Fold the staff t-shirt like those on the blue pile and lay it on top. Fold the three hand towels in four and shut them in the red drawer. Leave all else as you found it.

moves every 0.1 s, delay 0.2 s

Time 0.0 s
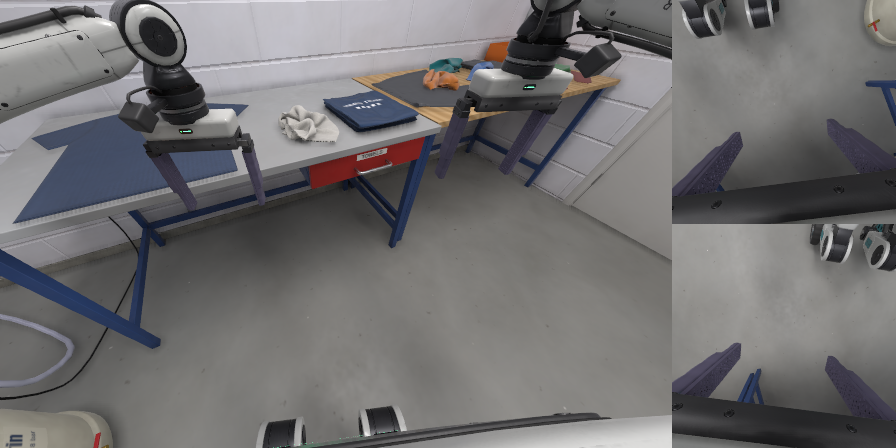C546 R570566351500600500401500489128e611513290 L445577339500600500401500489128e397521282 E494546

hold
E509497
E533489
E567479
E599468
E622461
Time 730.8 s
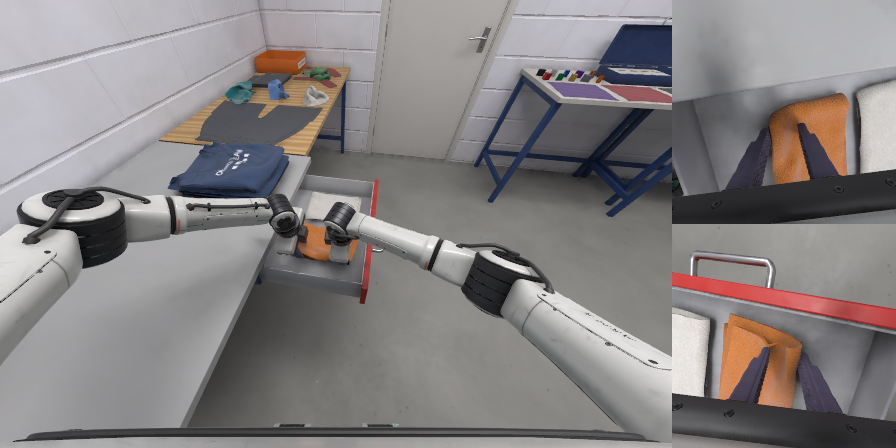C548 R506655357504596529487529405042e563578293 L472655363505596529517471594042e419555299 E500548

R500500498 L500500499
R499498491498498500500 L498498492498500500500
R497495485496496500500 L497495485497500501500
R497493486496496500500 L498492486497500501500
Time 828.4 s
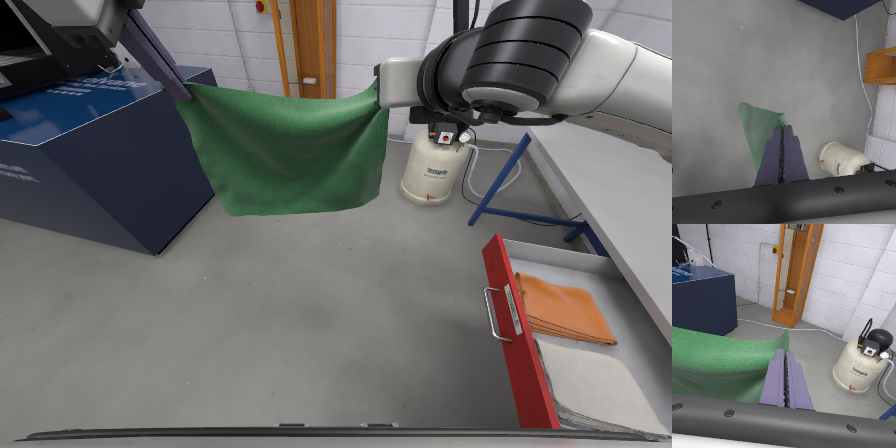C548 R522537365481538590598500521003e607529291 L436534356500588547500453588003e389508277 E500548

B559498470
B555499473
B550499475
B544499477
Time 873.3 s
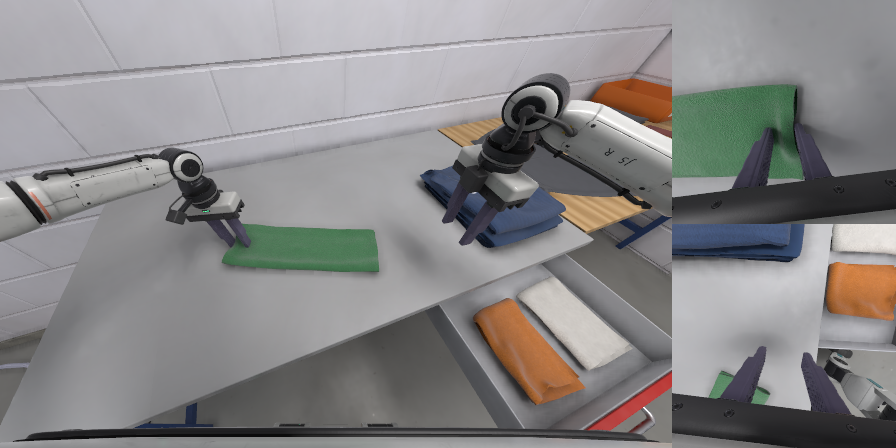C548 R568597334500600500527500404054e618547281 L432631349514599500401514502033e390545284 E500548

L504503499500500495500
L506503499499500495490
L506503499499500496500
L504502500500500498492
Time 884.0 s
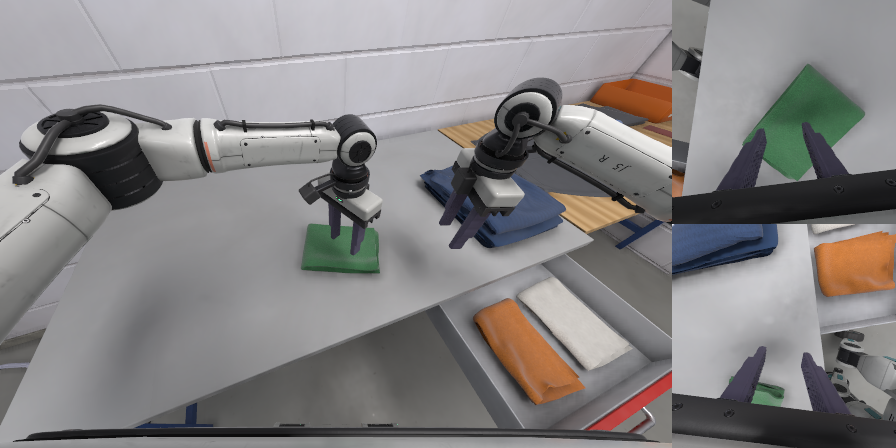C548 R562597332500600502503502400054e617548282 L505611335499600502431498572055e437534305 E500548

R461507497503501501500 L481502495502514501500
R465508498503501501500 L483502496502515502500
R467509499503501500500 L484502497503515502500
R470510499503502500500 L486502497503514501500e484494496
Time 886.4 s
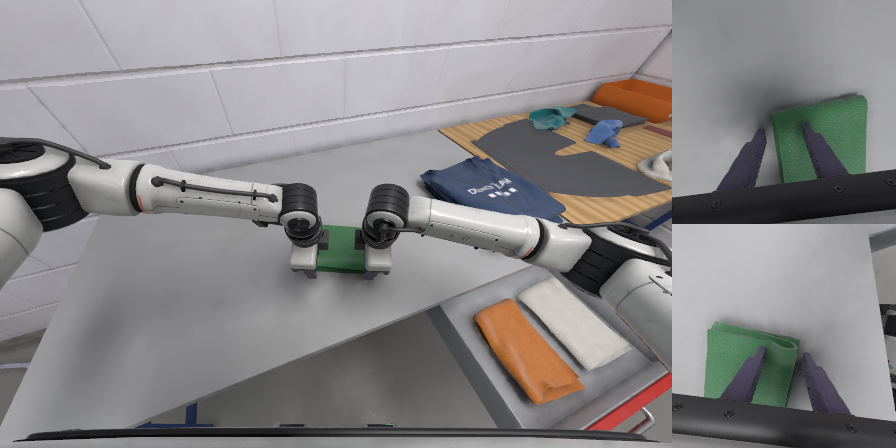C548 R522628331501598521496521402054e593564294 L486629332500598521504479598055e417539301 E500548

R500502501 L500502501
L500503501
R500501500
R500502500
L500502500
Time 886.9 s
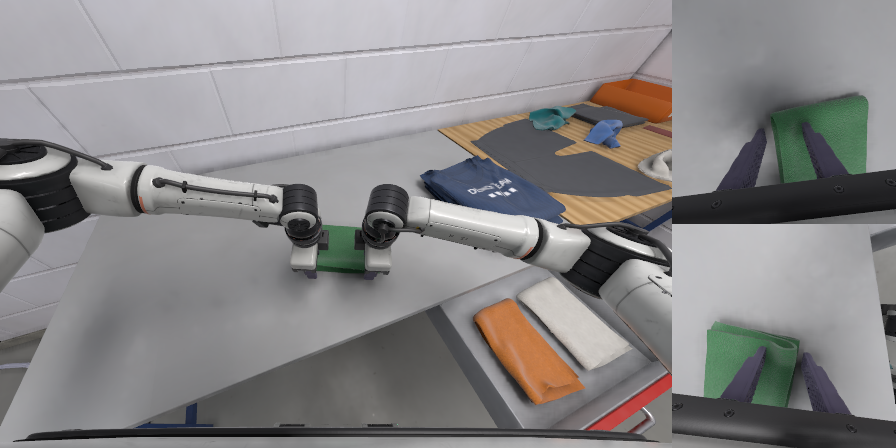C548 R522628331501598521496521402054e593565294 L486630332500598521504479598055e417539301 E500548

R500502501
L500502500
L500502501
R500502500
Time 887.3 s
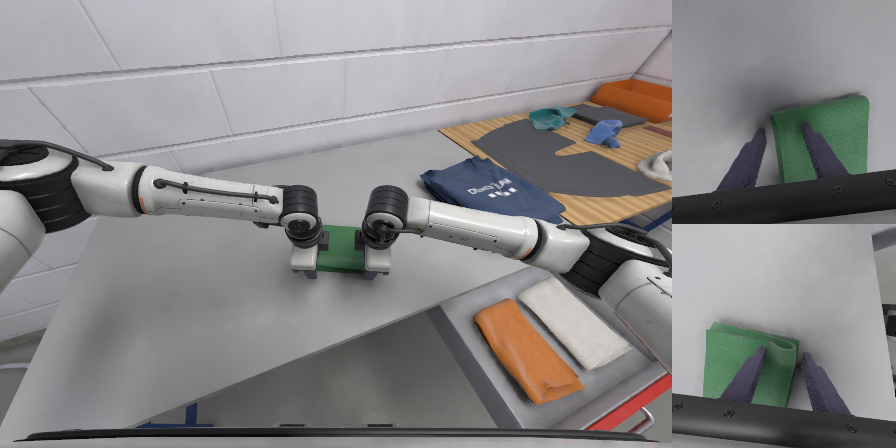C548 R522629331501598521496521402054e593565294 L486630332500598521504479598055e417540301 E500548

L500503501
R500502501500500500494 L500503501500500500493
R500502502501500500500 L500503502501500500500
R501502504503500500487 L500503504503500500486
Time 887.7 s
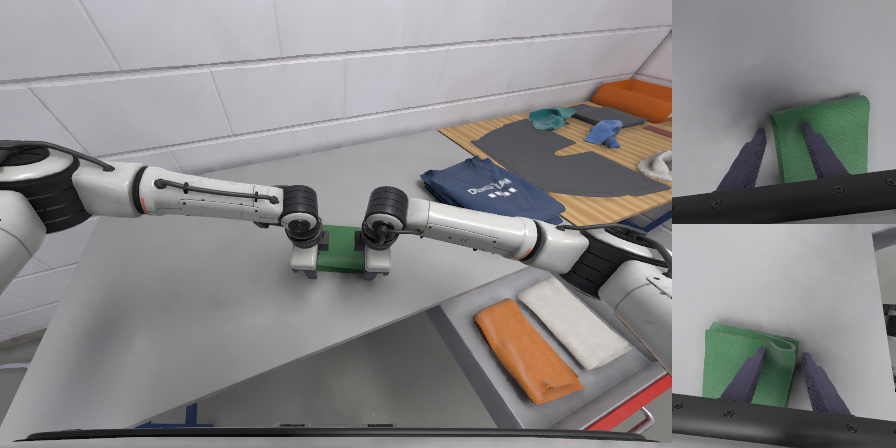C548 R522629332501598521496521402054e593565294 L486630333500598521504479598055e417540301 E500548

R501501504504500500500 L500502506504500499500
R501501505504500500481 L500502508505499499480
R500501504504500500500 L500502504505499500500
R500501504505500500490 L500502503506500500490
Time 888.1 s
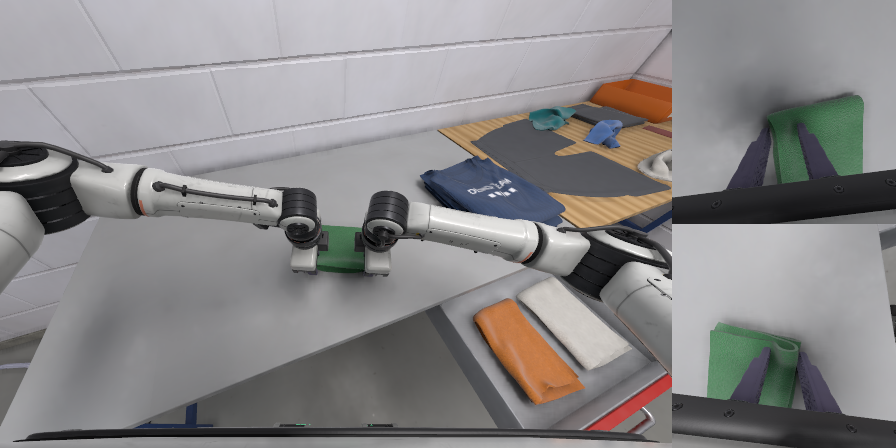C548 R522630333501597526496526403035e593565293 L486630334501597525504475597035e416540301 E500548

R501502505507500500490 L500502505507500500490
R501502504508500499493 L499502504508500500492
R501502505509500499500 L499502505509500500500
R501502505508500499490 L499503506509500500490
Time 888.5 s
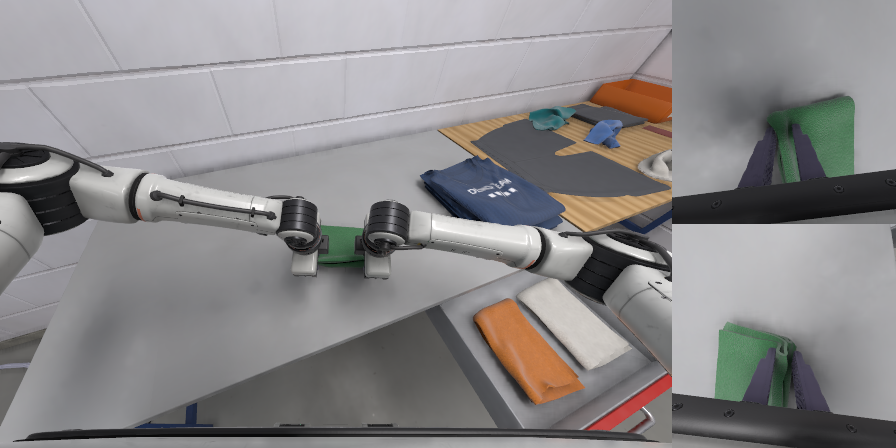C548 R522630335501594535496535406020e594566293 L486630336501594534504466594026e416540301 E500548

R501501504505500500490 L499502507
R501502503 L499502504502500500491
R501502503
hold
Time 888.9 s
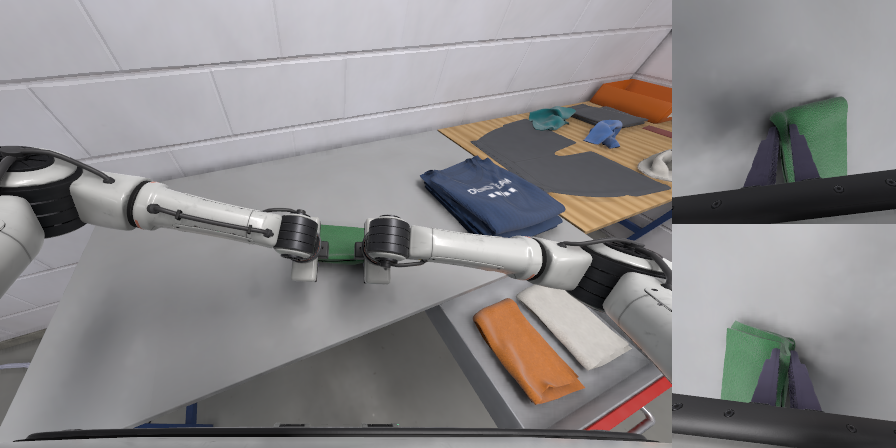C548 R522629336501590544497544410013e595569291 L486630337502590544504456590012e416541301 E500548

R501503502500500499490 L499504501
L499504502499500500495
R501504501499501500496
hold
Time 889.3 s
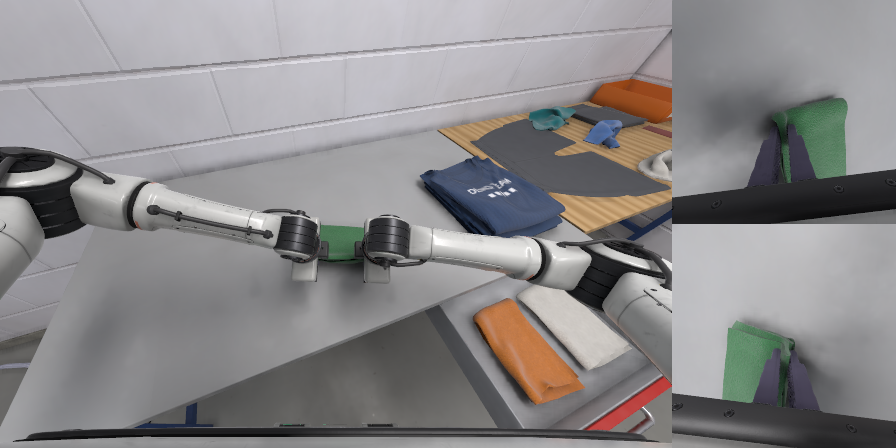C548 R522629337502590544497544410011e595569291 L486630338502590544504456590012e416541301 E500548

R501505502
L498505501
R501504501
hold
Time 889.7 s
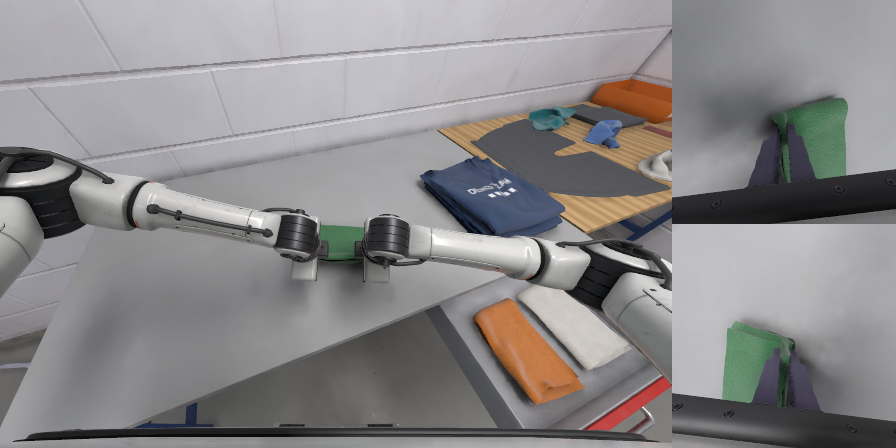C548 R522630337501590544496544410012e595569291 L487630338502590544504456590012e416541301 E500548

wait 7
R502502502e500505498 L499502502500499501500
R502499503500499499500 L499499503
R501496504 L499496504
R501492505 L498492505500498500500
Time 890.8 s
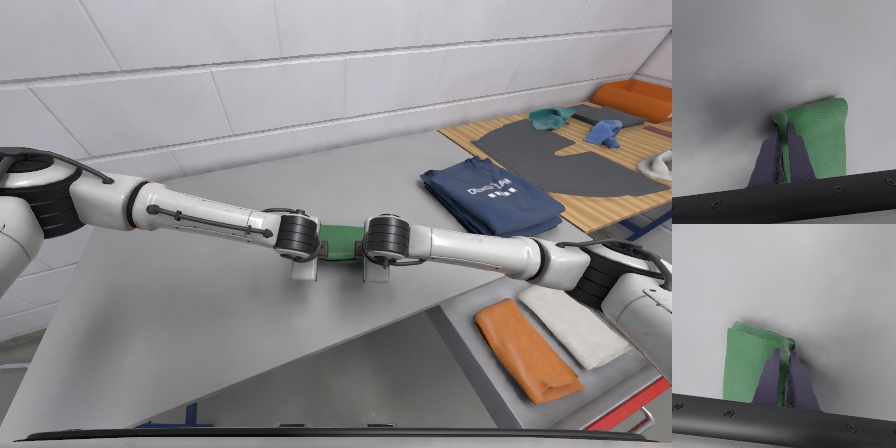C548 R522629337501590544497544410012e595569291 L487629338502590544504456590011e416541301 E500548

R501490506500499500500 L498489506501498500490
R500487507501499500500 L500487507
R500486507 L500486507501499500500
R500487508501500500500 L499486508
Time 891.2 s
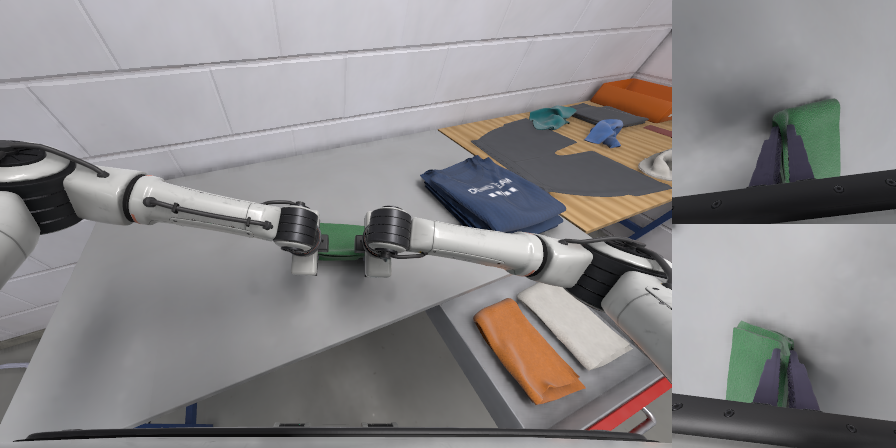C548 R522626339501590544498544410011e595568291 L486626339501589545502455589010e416539300 E500548

R500488509 L499487509
R500488509501500500500 L500488509501500501500
R500489508 L500490509
R500491507501500500500 L500492508501500500500
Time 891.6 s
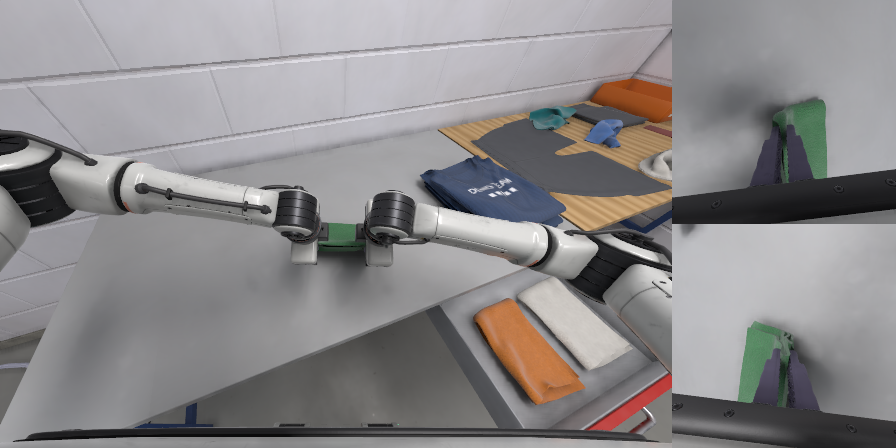C548 R522619342501589545498545411011e594565293 L486619343500589545502455589009e415536300 E500548

R500493506 L500493506
R500495504501500500500 L500495504
R500498502 L500498502501499500500
hold
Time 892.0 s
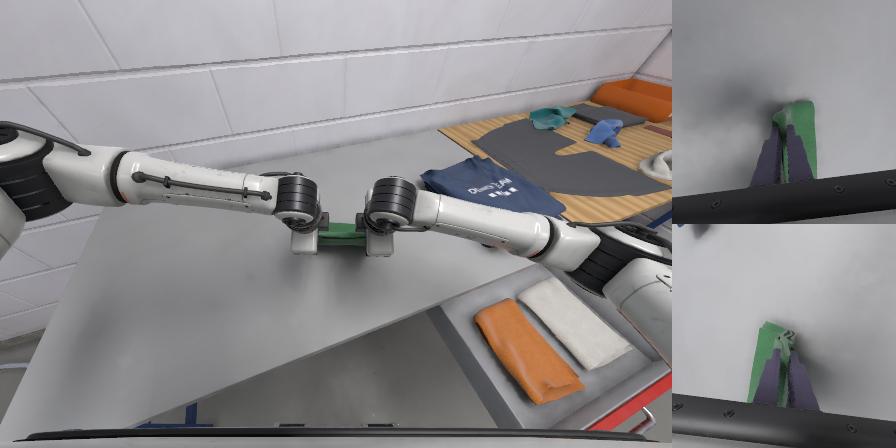C548 R522616345501589546498546411011e594564294 L486616346500589546502454589009e416534300 E500548

L500500500501500500500
hold
hold
hold
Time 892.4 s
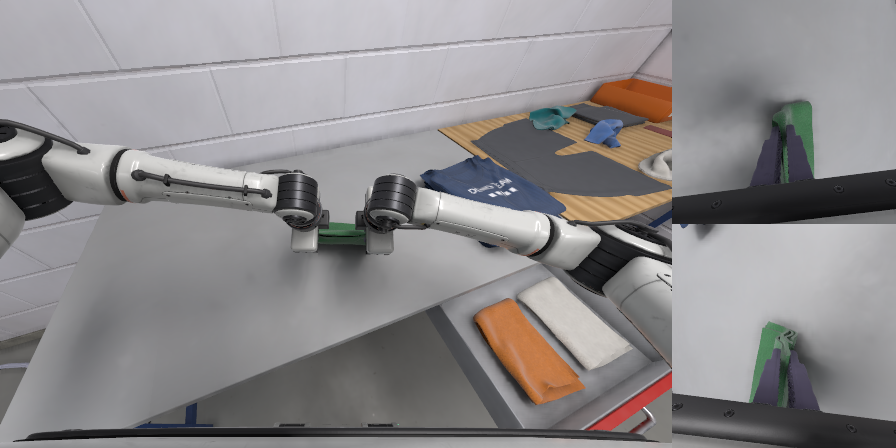C548 R522615346501589546498546411011e593563294 L486615347500588547502453588009e416534300 E500548

R500497502 L500497502
R500493504 L499493503
R500489506501499500500 L499489505
R499487507 L499487506501499500500
R499484509 L499485508501498500500e502489500
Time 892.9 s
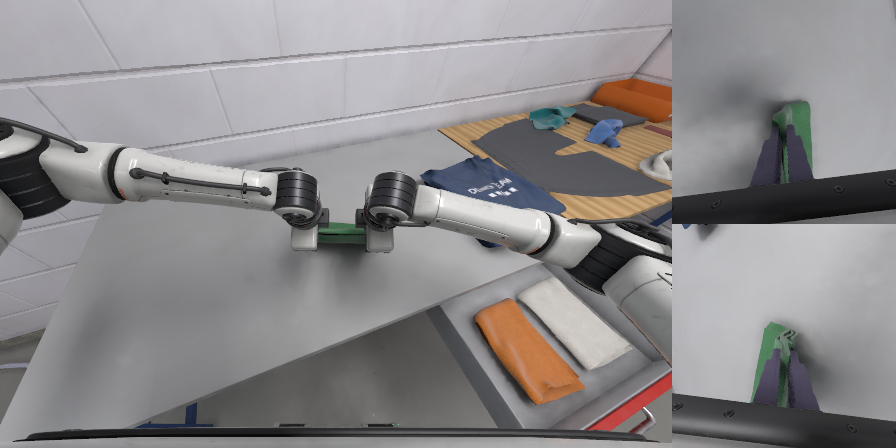C548 R522614346501589546498546411011e593563294 L486614347500588547502453588009e415533300 E500548

R499482511501499499500 L498483509
R498482511 L498481509501499500500
R498482511501499500500e498487505 L498482510
R499482511501499500500 L498482511501499500500
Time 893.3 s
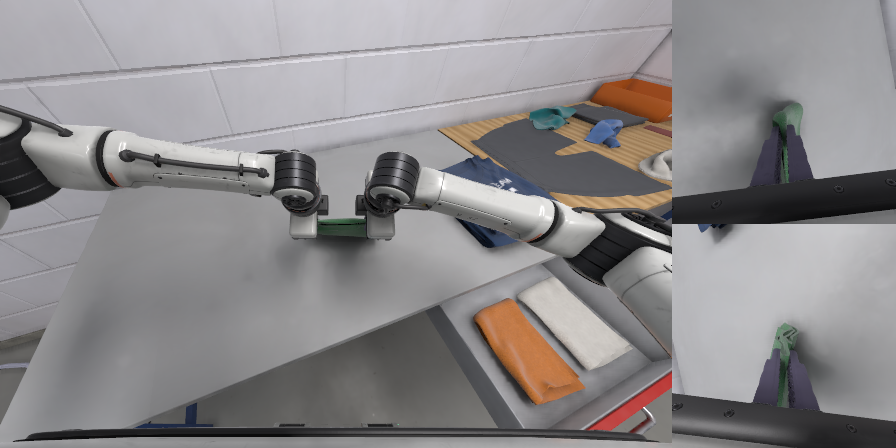C548 R522607350501588547500547412011e592559296 L486607350499588547500453588009e415529300 E500548

R499482511501499500500 L498482510501498500500
R498482512 L498482510
R498482512 L498482511
R498482512501500500500 L498482512501500500500
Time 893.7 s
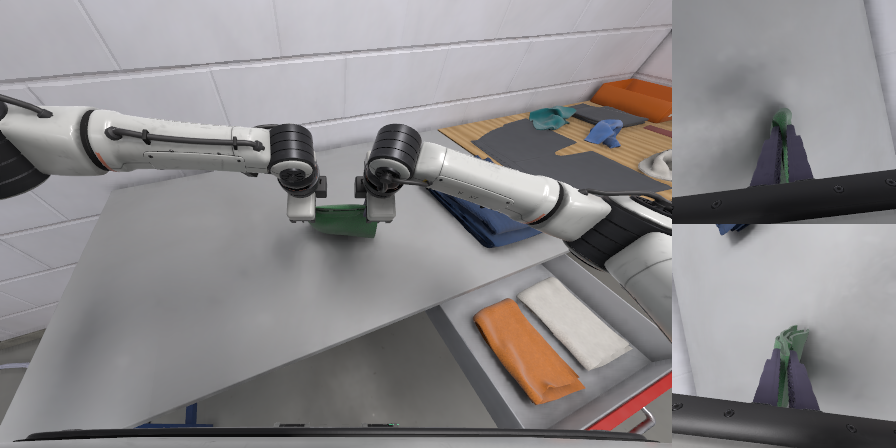C548 R521600355500588548501548412011e590554298 L485600355499588548499452588009e415526300 E500548

R498482512 L498483511
R498483511 L498482512
R498483512501500500500 L498482512501500500500
R498482513 L498483512
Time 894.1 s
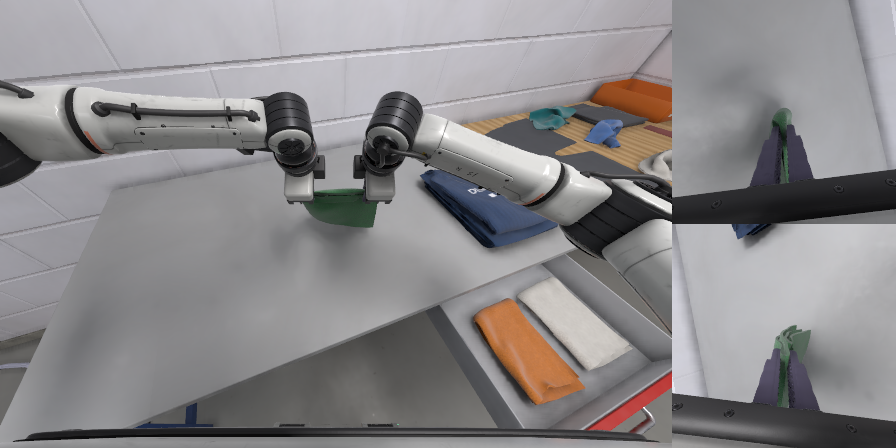C548 R520591361500588548501548412011e587549301 L484591360499587548499452587009e416522299 E500548

R497482512 L498483512
R497485510501499500500 L498485512
R498488509 L498488510502499500500
R499491507501500500500 L499491507
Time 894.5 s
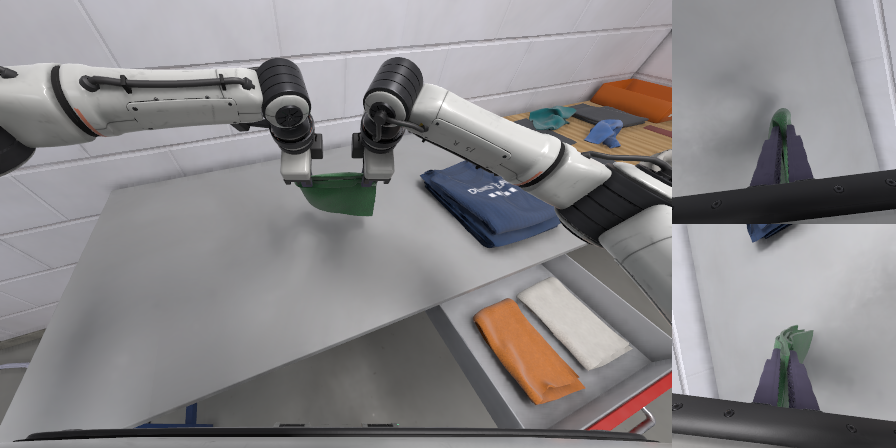C548 R519584366500587549501549413011e584546302 L483584365499587549499451587009e416521299 E500548

R499493505 L499493505501500500500e502493499
R499496503 L499496503e501495499
hold
hold
